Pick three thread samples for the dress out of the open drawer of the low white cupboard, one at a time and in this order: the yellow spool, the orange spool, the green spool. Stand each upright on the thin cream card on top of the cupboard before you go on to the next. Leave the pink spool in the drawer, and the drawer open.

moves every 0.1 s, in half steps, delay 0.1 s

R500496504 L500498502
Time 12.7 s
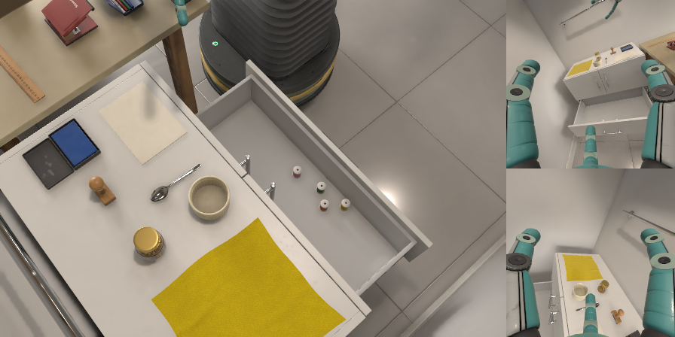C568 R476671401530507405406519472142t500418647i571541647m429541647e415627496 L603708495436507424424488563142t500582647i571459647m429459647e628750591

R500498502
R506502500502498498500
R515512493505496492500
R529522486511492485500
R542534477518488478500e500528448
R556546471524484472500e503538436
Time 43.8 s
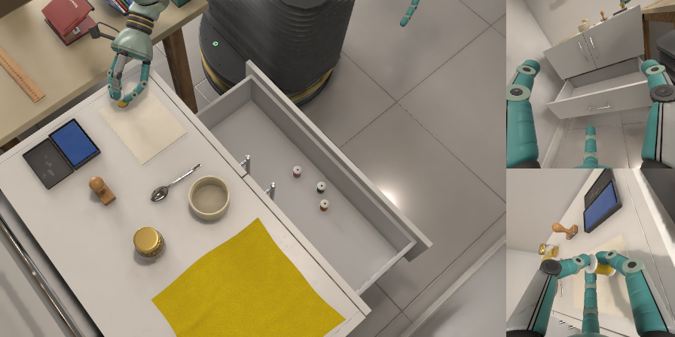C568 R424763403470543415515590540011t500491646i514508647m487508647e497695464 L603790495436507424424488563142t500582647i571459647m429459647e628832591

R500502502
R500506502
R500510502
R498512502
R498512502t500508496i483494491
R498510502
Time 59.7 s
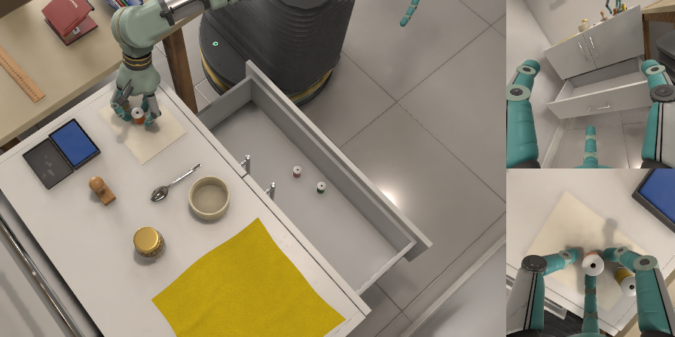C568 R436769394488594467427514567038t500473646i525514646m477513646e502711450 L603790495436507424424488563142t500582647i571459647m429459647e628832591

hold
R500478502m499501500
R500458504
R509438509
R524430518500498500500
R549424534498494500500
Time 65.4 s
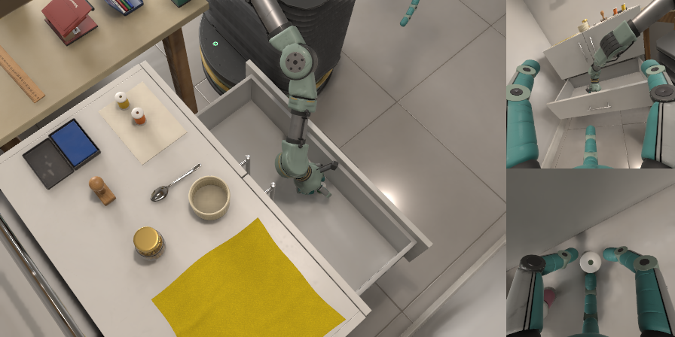C568 R555892394544590502475514404041t500472646i524514646m475515646e531798450 L603790495436507424424488563142t500582647i571459647m429459647e628832591

Rt500504500i496498500m503498500
Rt500504500i496498500m503498500
Rt500504500i496498500m503498500
Rt500504500i496498500m504498500
Rt500504500i496498500
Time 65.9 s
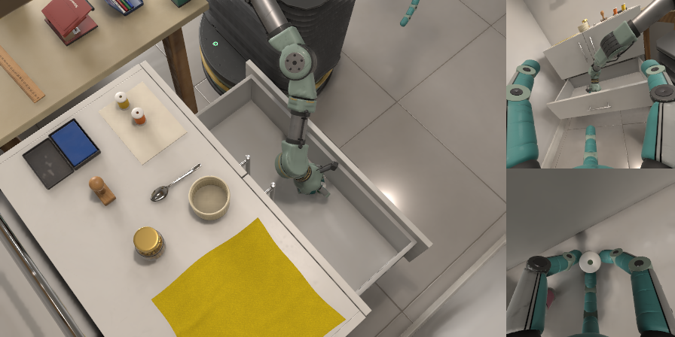C568 R555892394544590502475514404029t500478646i519511646m480512646e531798450 L603790495436507424424488563142t500582647i571459647m429459647e628832591

Rt500504500i496497500m504498500
Rt500504500i496497500m504498500
Rt500504500i496497500
Rt500502500i496497500m504498500
Rt500499500i501500500m504498500
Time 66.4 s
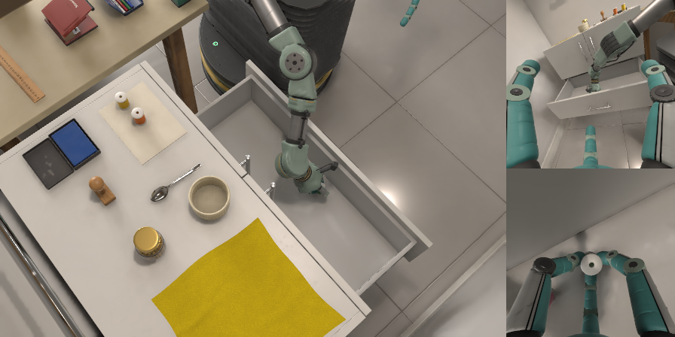C568 R555892394544590502475514404018t500484647i514509647m485509646e531798450 L603790495436507424424488563142t500582647i571459647m429459647e628832591

Ri501500499m504498500
Rm504497500
Rm504497500
Rm504497500
R498496502
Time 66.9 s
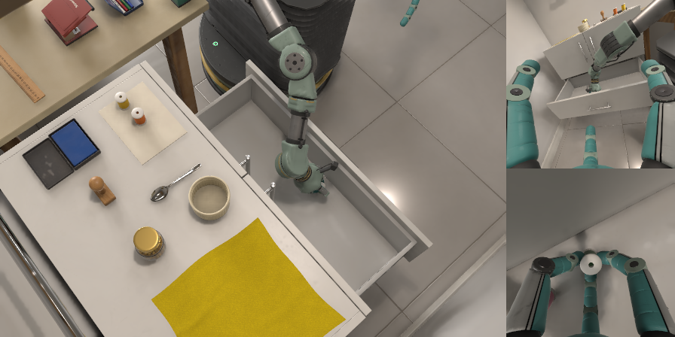C568 R555892394544590502475514404016t500482647i515509646m489506647e531798450 L603790495436507424424488563142t500582647i571459647m429459647e628832591

Rt500504498i496498498m504498497
Rt500506498i493496497m506497496
Rt500506498m506497496
Rt500506498i493495497m507496496
Rt500507497i491494496m508495495
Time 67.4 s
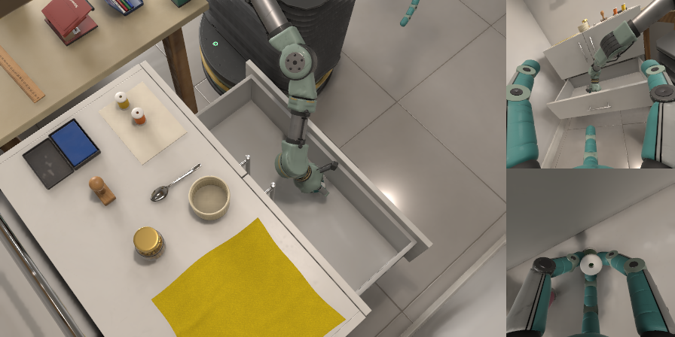C568 R555892394544590502475514404012t500484646i514508646m492505646e531798450 L603790495436507424424488563142t500582647i571459647m429459647e628832591

hold
R498486502
R498466502
R498436500e526444496
R494406496
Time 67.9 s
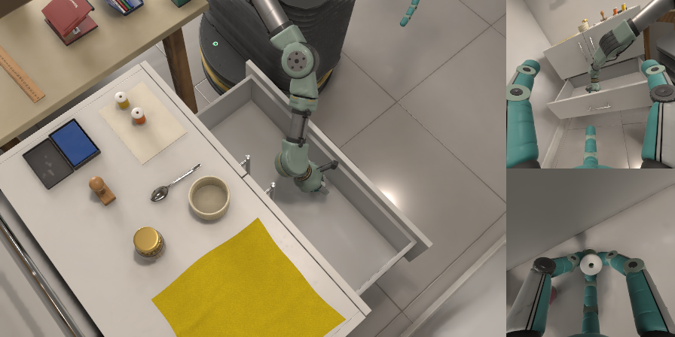C568 R555890394544590502475514404012t500484646i513508646m492505646e532797450 L603790495436507424424488563142t500582647i571459647m429459647e628832591

R487382493500504500500
R479368488500508500500
R472360482500516500500
R466358479500526502500
R462360477502534502500
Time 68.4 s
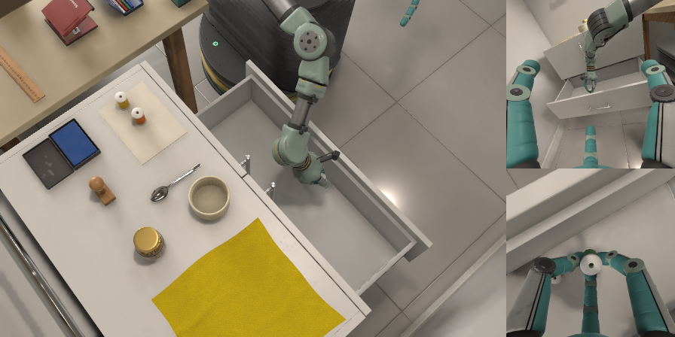C568 R551865391545590499469514406012t500484646i513508646m492505646e539777450 L603790495436507424424488563142t500582647i571459647m429459647e628832591

R458360477502542502500i492494495m507495496
R454362480502546500500
R451364484500548500500
R445366486500548502500e500398520
R441366491500548502500
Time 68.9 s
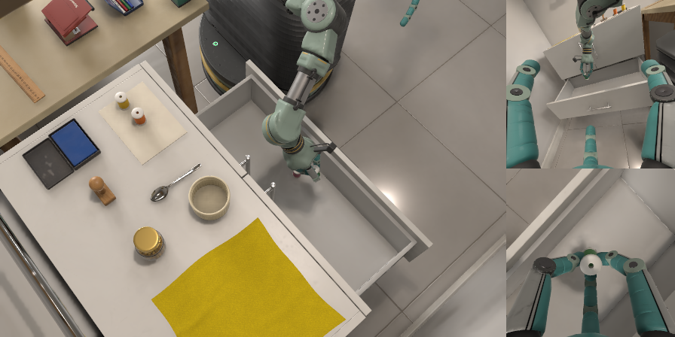C568 R542837386541590486442514420012t500484646i513508646m491505646e542754452 L603790495436507424424488563142t500582647i571459647m429459647e628832591

R437368493502548502500
R433370495502548502500
R432372497502548502500
R430372500500548502500
R428372500500548500500
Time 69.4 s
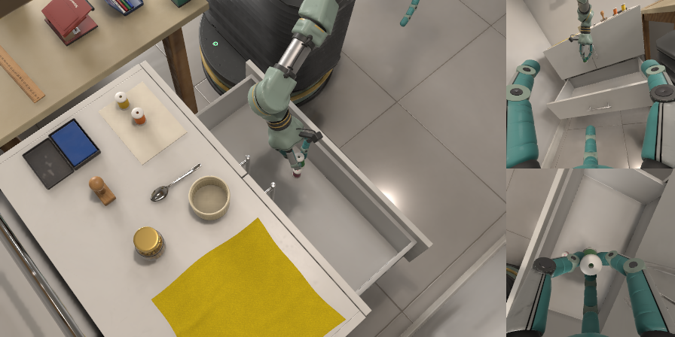C568 R528810384533591473418514445012t500484646i513508646m491505646e541734458 L603790495436507424424488563142t500582647i571459647m429459647e628832591

R426374502500550500500
R422376502502550500500
R422378502502548502500
R418380503502548502500
R416382503502548502500
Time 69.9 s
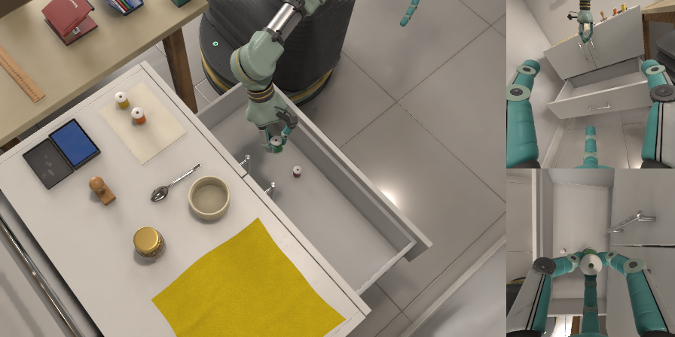C568 R513784384521591464404514477012t500484646i513508646m491505646e537720464 L603790495436507424424488563142t500582647i571459647m429459647e628832591

R410386501502550502500
R404392502502548500500
R396400500502548500500
R388410499502548500500i493493496m506496497
R379424496502550500500
